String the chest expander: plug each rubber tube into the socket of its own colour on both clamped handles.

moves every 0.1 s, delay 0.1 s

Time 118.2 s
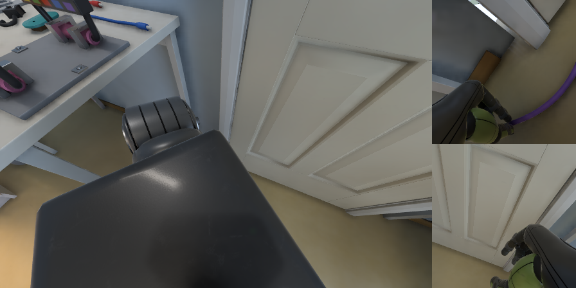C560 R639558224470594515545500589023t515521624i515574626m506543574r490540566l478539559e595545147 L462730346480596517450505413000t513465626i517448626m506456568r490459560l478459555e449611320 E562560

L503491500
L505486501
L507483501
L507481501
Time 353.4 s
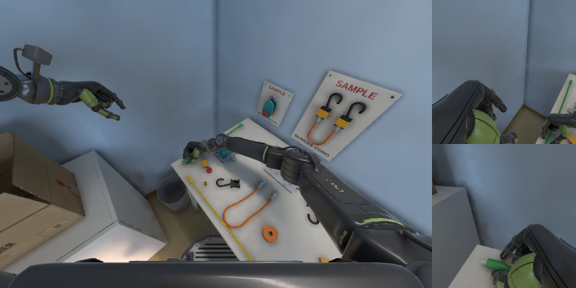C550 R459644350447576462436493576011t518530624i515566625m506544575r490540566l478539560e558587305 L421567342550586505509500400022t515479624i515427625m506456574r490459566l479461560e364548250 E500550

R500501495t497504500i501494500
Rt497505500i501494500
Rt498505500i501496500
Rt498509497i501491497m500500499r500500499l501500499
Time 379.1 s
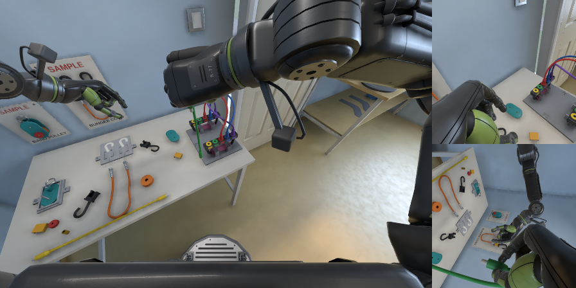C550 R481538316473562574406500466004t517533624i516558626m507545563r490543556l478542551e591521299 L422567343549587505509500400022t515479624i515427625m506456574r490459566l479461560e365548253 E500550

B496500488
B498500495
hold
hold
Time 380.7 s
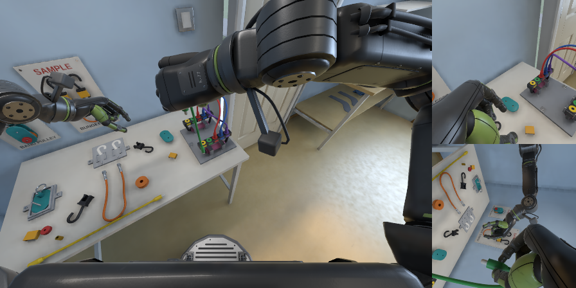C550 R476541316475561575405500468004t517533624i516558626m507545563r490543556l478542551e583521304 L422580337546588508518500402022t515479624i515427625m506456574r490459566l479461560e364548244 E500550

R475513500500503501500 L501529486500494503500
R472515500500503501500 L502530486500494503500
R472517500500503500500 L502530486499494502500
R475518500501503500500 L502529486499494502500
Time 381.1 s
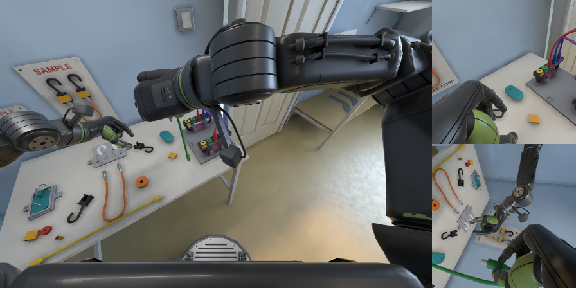C550 R465548317478562575404500473004t517533624i516558626m507545563r490543556l478542551e570522309 L422594332542590511527500404022t515479624i515427625m506456574r490459566l479461560e363547240 E500550

R481518500501503500500 L501529486499494503500
R487518499 L502530486499494503500
R494516499 L504529488499494502500
R499514499 L505528490500495502500
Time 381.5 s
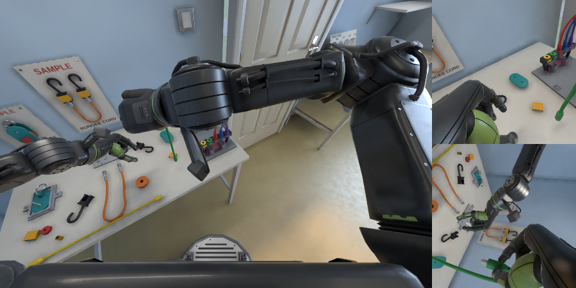C550 R457555317481562576403500476004t517533624i516558626m507545563r490543556l478542551e563524311 L423605327538591513534500406022t515479624i515427625m506456574r490459566l479461560e364548239 E500550

R501511499 L506527492500496502500
R501508499e498503501 L508526494500496502500
R501508498e498503501 L511524498500497501500
R501509498e498504501 L513521502
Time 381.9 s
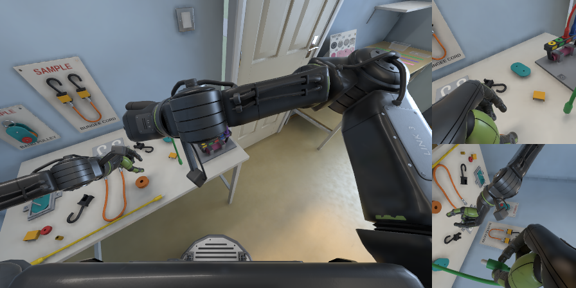C550 R457561317481561577403500476004t517533624i516558626m507545563r490543556l478542551e561528312 L425619323535592516541500409022t515479624i515427625m506456574r490459566l479461560e364553245 E500550

R501511499 L514520503499499501500
R501510499 L514518504
R501510499 L515518505
R501509499 L515516505e506513518
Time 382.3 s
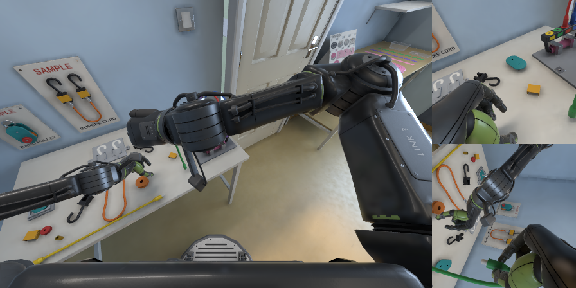C550 R457566317481562576403500476004t517533624i516558626m507545563r490543556l478542551e561531313 L431628325534593516542500409022t515479624i515427625m506456574r490459566l479461560e366561253 E500550

R501505498 L510509503
L504501501
hold
R501499499
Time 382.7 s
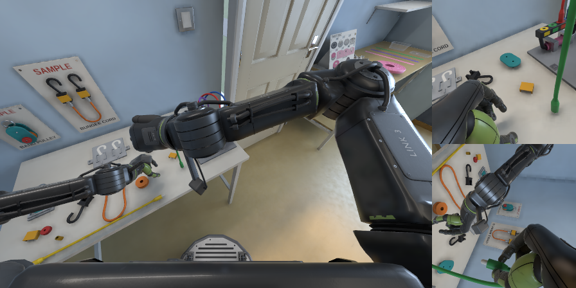C550 R456568317481562576403500475004t517533624i516558626m507545563r490543556l478542551e561532313 L434631327534593516542500409022t515479624i515427625m506456574r490459566l479461560e367563256 E500550

hold
hold
R502499500t498513497
R502499500
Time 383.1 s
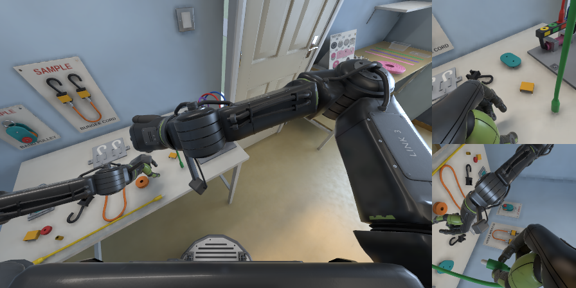C550 R456568317481562576403500475004t517533624i516558626m507545563r490543556l478542551e561532313 L434631327534593516542500409022t515479624i515427625m506456574r490459566l479461560e368562256 E500550

hold
Rt501513496
hold
hold
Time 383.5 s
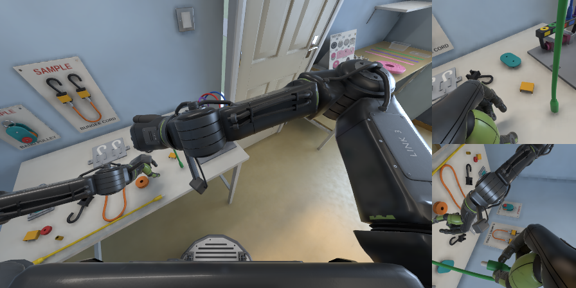C550 R457568317481562576403500475004t515532625i516557625m507545563r490543556l478542551e561532313 L434631327534593516542500409022t515479624i515427625m506456574r490459566l479461560e367562256 E500550

hold
hold
hold
L511504506500500497500t500496500i500505500
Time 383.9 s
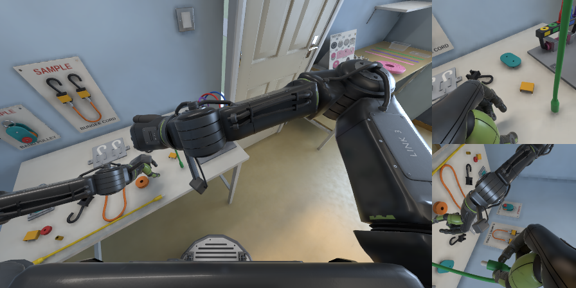C550 R457568317481562576403500476004t515532625i516557625m507545563r490543556l478542551e561532313 L434631327534593516542500409022t515479624i515427625m506456574r490459566l479461560e367562256 E500550

Rt502514496i502488496 L521508512499499494500
L526510514498500493500t500498500i500502500
L525509514499500494500t500490498i501509498m500500499r500500499l500500498
L524508513499500495500t500497499i500505499m501500500r500501500l500500499
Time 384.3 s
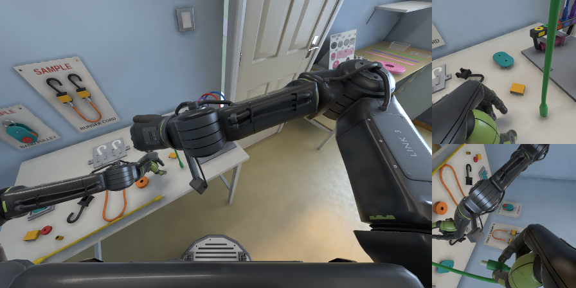C550 R457568317481562576403500476004t516532625i516557626m507545563r490543556l478542551e561532313 L441635331540591514542495409017t515475624i515431625m506456574r490459566l479461560e370567262 E500550

L522506511499500496500t501489497i502512497m500500498r500500498l500499498
L520504509t500504501i499496501m500500501r500500501l500500501
L518502508
L517501507e510506515
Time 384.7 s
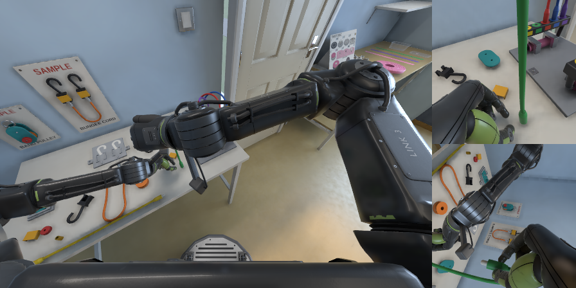C550 R457568317481562576403500476004t516532625i516558626m507545563r490543556l478542551e561532313 L451638336545588513542492410008t516470623i516437624m506457574r490460565l479461559e377574271 E500550

L516500506
L510500504
L504499501500500499500
hold
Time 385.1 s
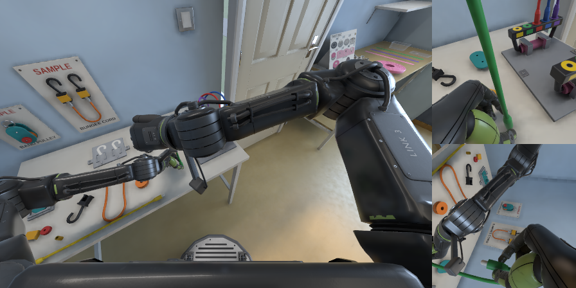C550 R457568317481562576403500476004t516532625i516558626m507545563r490543556l478542551e561532313 L456639339545588513542492409014t515474624i515433625m506456574r490460566l479461560e379576274 E500550

hold
Lt500495500i500504500
L501498499
Li500504500
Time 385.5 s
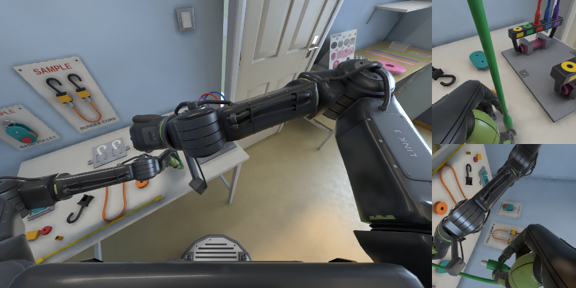C550 R456568317481561576403500476004t516532625i516558626m507545563r490543556l478542551e561532313 L456638339546588513542491410011t515472624i515434625m506457574r490460566l479461560e379576274 E500550

Lt500496500i501504500
Rt503514496 Li501504500
Lt500497500i501505500
Lt500501500i500501500
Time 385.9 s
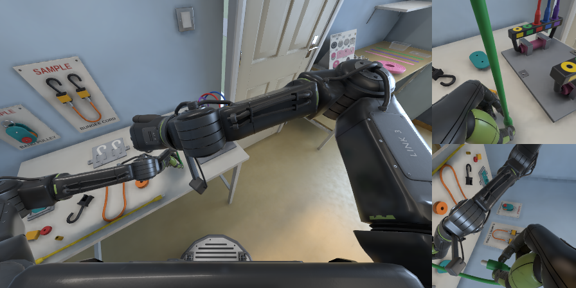C550 R456568317481562576403500476004t517533625i516558626m507545563r490543556l478542551e561532313 L456638339546588513542491410005t515468624i516439626m506457574r490460566l479461560e379576274 E500550

Lt501488496i501512496m500500498r500500498l500500499
Lt503475490i504524489m500500497r500500497l501500497
Rt499513496 Lt504467484i506531483m500500497
Lt504468485i506530484m500500497r500500497l501499497
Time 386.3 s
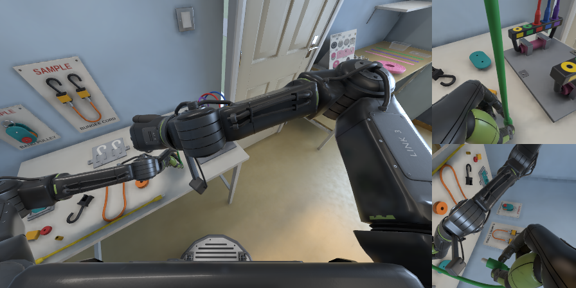C550 R456568317481562576403500476004t518533625i516558626m507545563r490543556l478542551e561532313 L456638339546588513542491410003t515466624i516441625m506456573r490460565l479461558e379576274 E500550

Li506530484m500500497r500500497l501500497
Lm500500497r500500497l500500498
Lm500500497r500500497l500500498
hold
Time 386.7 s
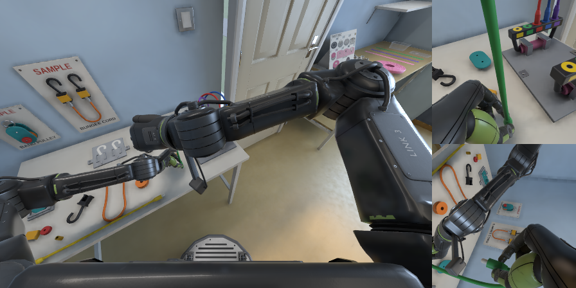C550 R456568317481562576403500476004t518533625i516558626m507545563r490543556l478542551e561532313 L456638339546588513542491410002t516465623i516441625m507456569r490460561l479461555e379576274 E500550

Lm500500497r500499497l500499498
hold
Lm500500497l500499498
Lr499499499
hold
Lm500499498r499499499l500499499
R503499500500501500500 L501498500
R511499503500502500500 L501491504501500501500
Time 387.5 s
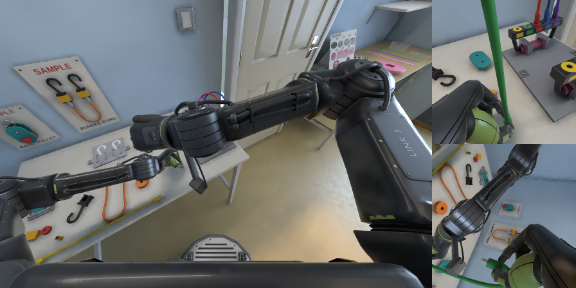C550 R456568317481562576403500476004t518533625i516558626m507545563r490543556l478542551e561532313 L456638339546588513542491410002t516465623i516441625m507456563r490458557l478459551e379576274 E500550

R522499508500503500500 L501481511501501502500
R535500514500505500500 L503469518501502502500
R544501518500506500500 L503462523501502503500
R546504521500507500500 L503458526501503503500e505480517
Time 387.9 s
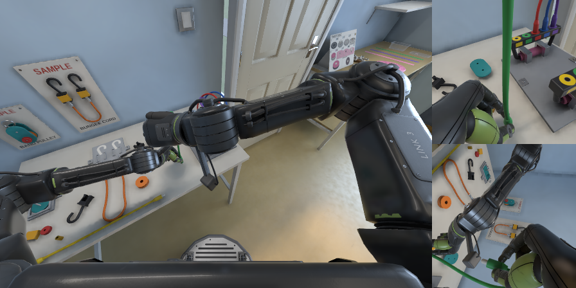C550 R465568321485562577402500480004t518533625i516558626m507545563r490543556l478542551e569533312 L456631344544589513541493409002t516465623i516441625m507455562r490458556l478458551e380573277 E500550

R543507522500507500500 L503459526500503503500
R536514525500507500500 L502461528501503503500
R528520526500506500500 L502466529501502503500
R518526527501506500500 L502471533501502502500
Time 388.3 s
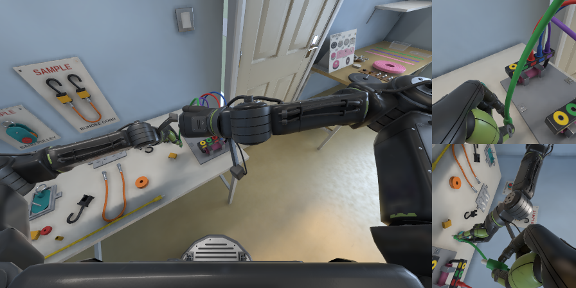C550 R482572331492562578401500490004t517533625i516558626m507545563r490543556l478542551e586538307 L457615355541591512537496407002t516465623i516441625m507455562r490458556l478458551e382566284 E500550

R510530527500506500500e502521500 L503478535501502502500
R504533526500505499500e497520503 L503487537501502502500
R500534526500504500500e493522504 L503494538e512499512
R498535524500504500500t499514495i502486495 L502501537501501501500e520497519
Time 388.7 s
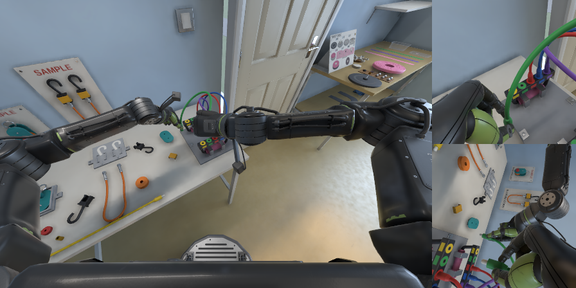C550 R488587345499562579400500499004t517533625i516558626m507545563r490543556l478542551e588549306 L458606373538592512534498406002t516465623i516441625m507455562r490458556l478458551e390562294 E500550

R497532524501504500500 L502501538501501502500e524498520
R497534523501504500500t499513496i502487496 L503503538501501502500e527501520
R497533523501504500500t500514495i502486495 L503504536
R498527519500503500500t501517495i503483494 L502504530501500501500
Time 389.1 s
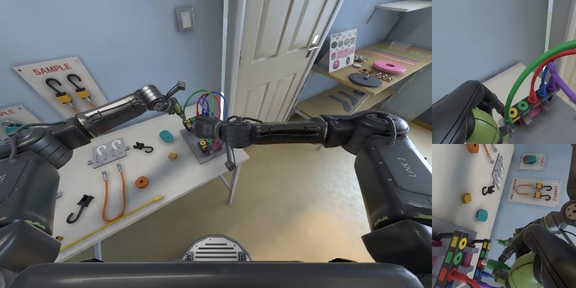C550 R486602356504561579400500505004t516533625i516558626m507545563r490543556l478542551e583559307 L458607389536592511532499405002t516465623i516441625m507455562r490458556l478458551e401561301 E500550

R499518513500502500500t501519493i503481492 L501503521
R500508506t501517494i503483493 L501501510501500501500
R500502500t500513496i502487496
Rt501513496
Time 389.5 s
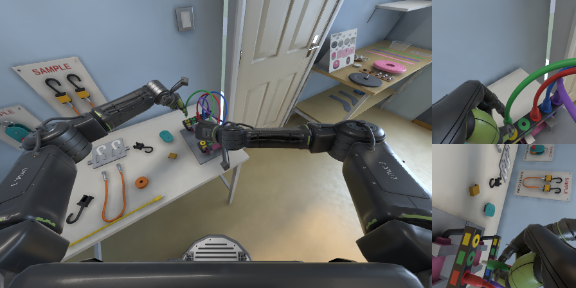C550 R486609361506562579400500508003t517533624i516558626m507545563r490543556l478542551e581563307 L459608397535593512532500405002t516465623i516441625m507455562r490458556l478458551e405561304 E500550

hold
hold
hold
hold
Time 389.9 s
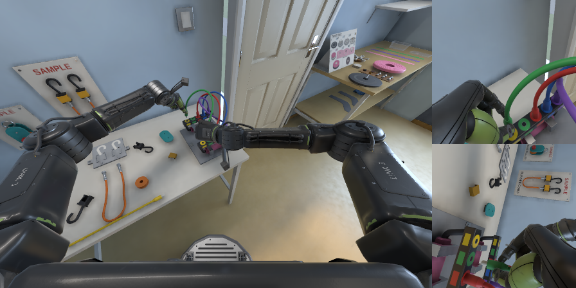C550 R486609361506562579400500508003t517533625i516558626m507545563r490543556l478542551e581563308 L459608397535593512532500405002t516465623i516441625m507455562r490458556l478458551e405562304 E500550

R500498498
hold
hold
hold
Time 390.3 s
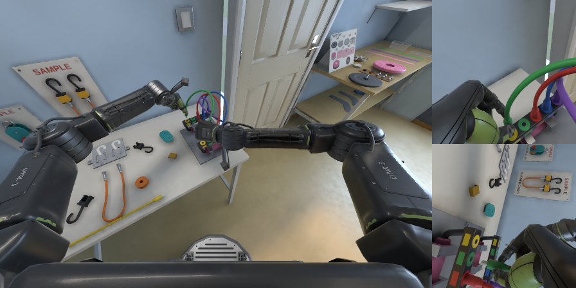C550 R486609360506562579400500508003t517533625i516558626m507545563r490543556l478542551e581563308 L459608397535593512532500405002t516465623i516441625m507455562r490458556l478458551e405562304 E500550

hold
R501506500500501502500 L506502502502500497500
R502512500499501503500 L511506506503501494500
R502511499 L513509507504501493500
R501506499500500501500 L512508506504500494500
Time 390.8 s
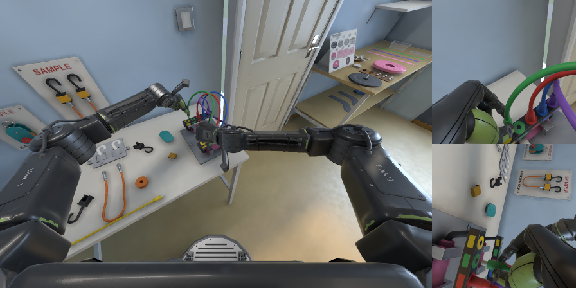C550 R486612361505562578400498509003t517533625i516558626m507545563r490543556l478542551e581566307 L462611400542590515531501405002t516465623i516441625m507455562r490458556l478458551e407565304 E500550

R501505499 L508507503502500496500
R501504499 L504505501501500498500
R501503499 L501505499
R501504499 L500504499
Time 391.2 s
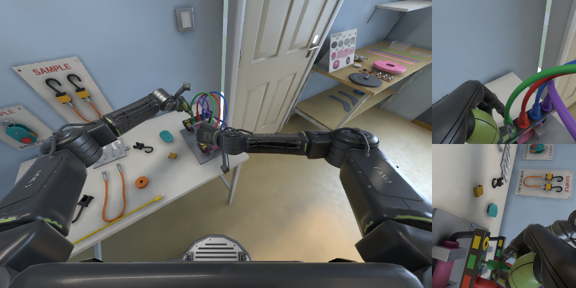C550 R486614361505562578400497509003t517533625i516558626m507545563r490543556l478542551e581568306 L465614401545588517531502405002t516465623i516441625m507455562r490458556l478458551e409567304 E500550

L500504499
Rt501514496i502485495 L501505499
Rt502516495i503483493
Rt502519494i504480492
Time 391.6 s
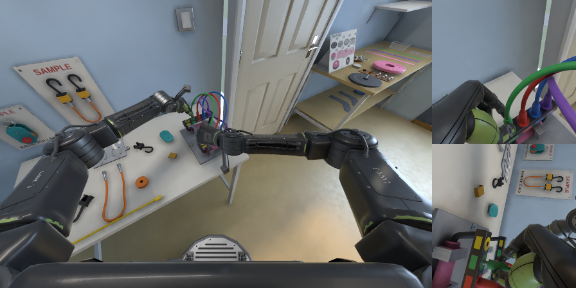C550 R486615361505562578400497509003t516533625i516558626m507545563r490543556l478542551e581569306 L465615402545587517531502405002t516465623i516441625m507455562r490458556l478458551e409568305 E500550

Rt502521492i504478490
Rt503524491i504476489
R501502499t502526489i502473487
Ri503474488
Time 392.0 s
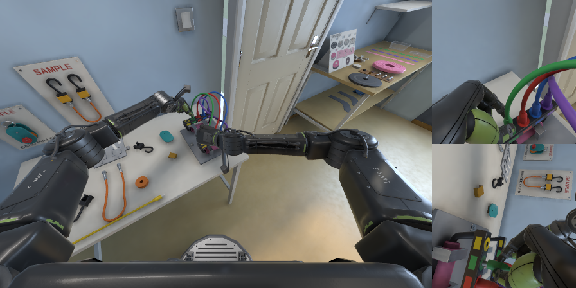C550 R486615361505562578400497509002t516534624i516557626m507545563r490543556l478542551e581569306 L465615402545587517531502405002t516465623i516441625m507455562r490458556l478458551e409568305 E500550

Rt504526489
hold
L499503499
hold
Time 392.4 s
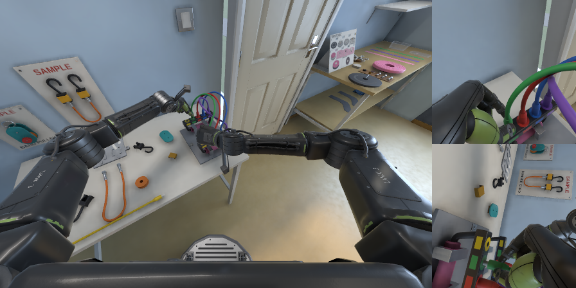C550 R486615361505562578400497509002t516534624i516557626m507545563r490543556l478542551e581569306 L465615402545587517531502405002t516465623i516441625m507455562r490458556l478458551e409568305 E500550

R501502499 L499505499
R502504499 L499507498
R503505499 L499508498t501469486i506531484r500499499
R503506500 L499509498
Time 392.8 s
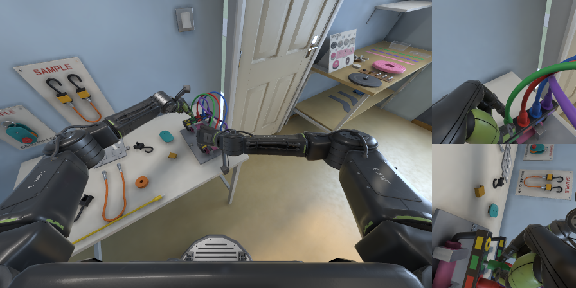C550 R486615361505562578400497509002t516534624i516558626m507545563r490543556l478542551e581569306 L465616402546587517531503405002t517465623i516441625m507455562r490458556l478458551e409568305 E500550

hold
hold
L500507499
Rt505524490
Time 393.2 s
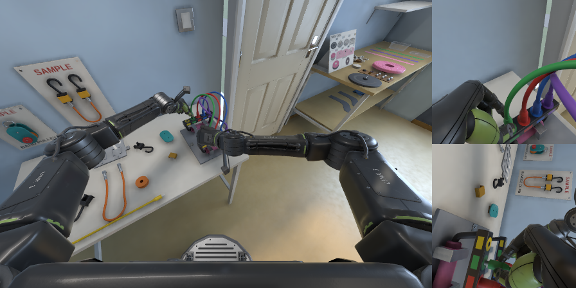C550 R486616361505562579400497508002t516535624i516558626m507545563r490543556l478542551e581569306 L464616402546587517531503405002t517465623i516441625m507455562r490457556l478458551e410569305 E500550

hold
hold
R502506500 L500502498t500475490i505526488
R502507500t506529487i507469484 L501499498t500490497i502510497
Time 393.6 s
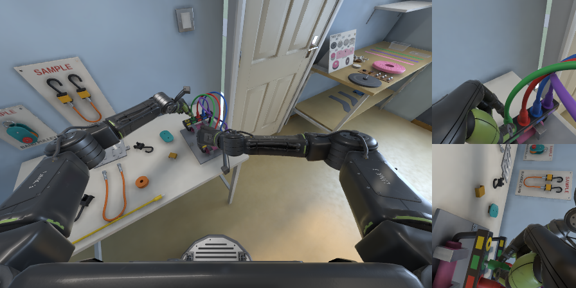C550 R486616361505562579400497508002t516535624i516558626m507545563r490543556l478542551e581570306 L464616402546587517531503405002t517465623i516441625m507455562r490457556l478458551e409569305 E500550

R502507500t506530486i507468483 L501498499t500501500i500499500
L501498499499500501500t501503500i500497500
L502494499498500506500t500504500i499497500e506490506
L503490499497499511500
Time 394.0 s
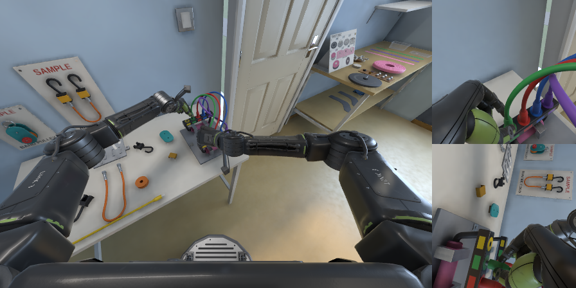C550 R486616361505562578400497508002t516535624i516557626m507545563r490543556l478542551e582570306 L465616401542589516531502405007t517468624i516438625m507455562r490457556l478458551e410567306 E500550

R503505499 L503491499498499509500
L501496499t499501500i500499500m500500502r500501502l500501501
Lt499501500i500498500m500501507r500502506l501502505
Lt499501501m500501505r500501504l500501504
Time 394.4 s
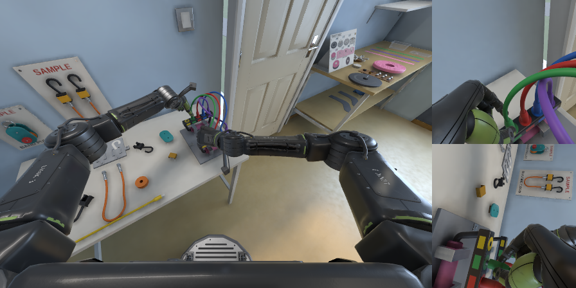C550 R486616361505562579400497508002t516535624i516557626m507545563r490543556l478542551e581570306 L465613401535593514532503405010t516470624i515436625m507456565r490459558l478460552e412564307 E500550

Lt499501501m499501507r500501507l501501506
Lm499500505
R502504499t506532485i507466482 L501500499t499495500i500505500m500500506r500501505l501501504
R501503499 L502502500500501500500t500494500
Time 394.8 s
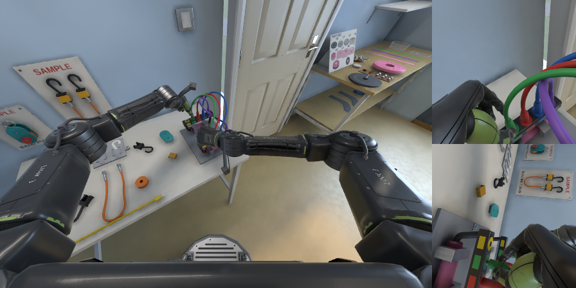C550 R486616361505562578400497508001t517535624i516557626m507545563r490543556l478542551e582570306 L465614401535593514532503405009t515470625i515436625m506457572r490460565l479461558e412564307 E500550

R500502499i508466481 L503502500t500494500i500505500m500500502
R500501499t506533484 Lt500495500i501505500
R500500499 Lt500499500i500501500
Lt501487495i502513495m500500498r500500498l500500499
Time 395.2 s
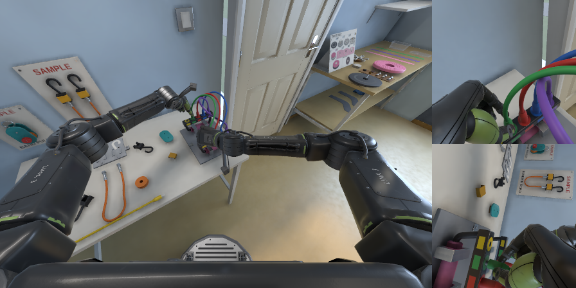C550 R486616361505562578400497509002t517535624i516557626m507545563r490543556l478542551e581569306 L465614401535593514531503405003t515466625i516440626m506457574r490460566l479461559e413564307 E500550

Lt503474489i505525488m500500497r500500497l500500498
Lt504466483i507532482m500500497r500500497l501500497
L500499498t504468484m500500497r500500497
L499500498t504467483i507531483m500500497r500500497l501499497
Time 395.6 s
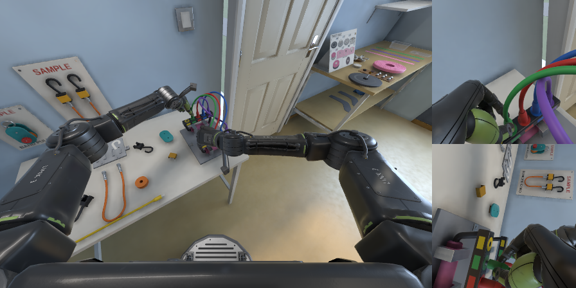C550 R486616361505562578400497509002t517535624i516557626m507545563r490543556l478542551e581569306 L465614401535593514531503405000t516464624i516442625m506456571r490460563l479461557e413564307 E500550

L499501498m500500497r500500497
L500503498m500500497r500500497l500500498
L500505499i507532483m500500497r500499497l500500498
L500507499
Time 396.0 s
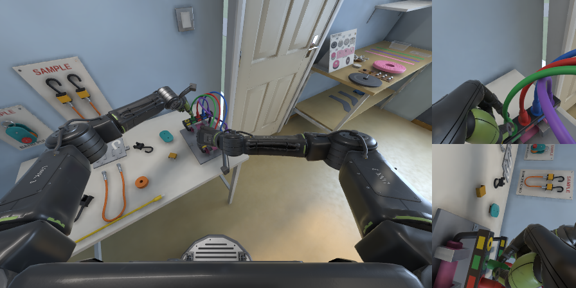C550 R486616361505562578400497509002t517535624i516557626m507545563r490543556l478542551e581569306 L465614401535592514531503405000t516463624i516442625m506456568r490460560l479461554e412565307 E500550

L501508498m500500497r500499498l500499498
hold
hold
Lm500499498r500499499l500499499
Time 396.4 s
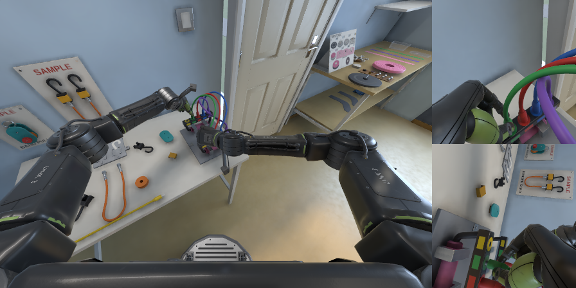C550 R486616361505562578400497509002t517534624i516557626m507545563r490543556l478542551e581569306 L465615402536592515531503405000t516463624i516442625m507456564r490459557l478459552e412565307 E500550

hold
L499509498
R500500499 L499511497r499499499
L498514497
L498516496
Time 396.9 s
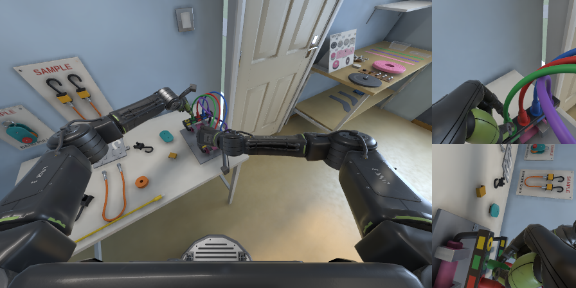C550 R486616361505562578400497509002t518535624i516557626m507545563r490543556l478542551e581569306 L465615402536592515531504405000t516463624i516441625m507455563r490458556l478459551e412566307 E500550

Rt504530486i507469483 L497518496
R499500500t503522492i505476489m500501499r500500499l500500499 L497520496
Rt502515495i503483493 L497521496
Rt502517494i503481492
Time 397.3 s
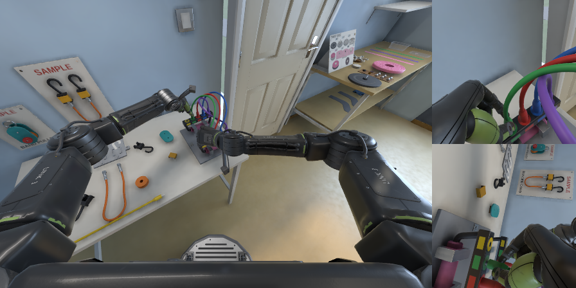C550 R486616361505562578400497509003t518534624i516557626m507546562r490543555l478542550e581569307 L464616402536592516531504405000t517463624i516441625m507455563r490458556l478459551e412566307 E500550

Rt502521492i504478490m500500501
Rt503525490i505475488
Rt503528488i506472486
Rt504532485i507467482r500500501l501500501 L499513497
Rt504531486i507469483 L499508497
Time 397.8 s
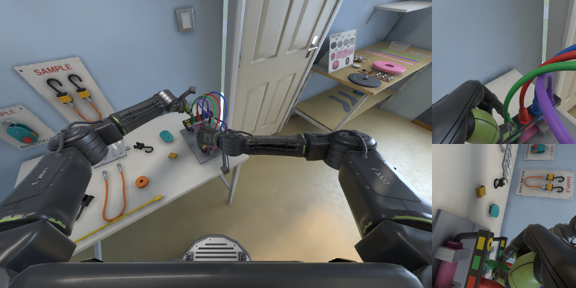C550 R486616361505562578400497509002t518534624i516557626m507545563r490543555l478542550e581569307 L465616402536592516531504405000t518463624i516442625m507455563r490458556l478459551e412567307 E500550

Rt503526489i505474487 L499502498
Rt503529487i506471485 L500497498
Rt504532485i507468482 L500495498
Rt504534484i507466481 L500495498
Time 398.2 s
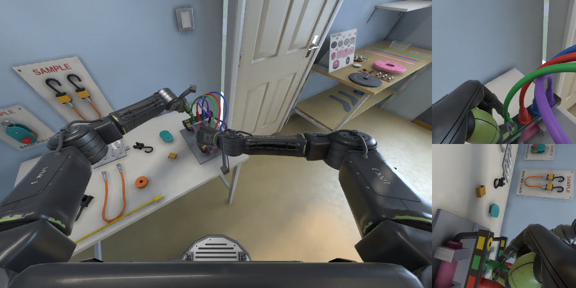C550 R486616361505562578400497509002t517534624i516557626m507546563r490543556l478542551e581569306 L465616401535593514531503405000t517463624i516442625m507455563r490458556l478459551e412566306 E500550

hold
Ri507467481
hold
Rt502518494i503482493 Lt503471486i506529485r500499500
Rt500499500i500499500 Lt501486494i503515494m500501505r500502502l500501501
Rt500498500i500502500 Lt499504500i500498500m500503507r500502505l501501505
Rt500496500i499504500 Lt498510501i499491501m500501506r500502509l501502508
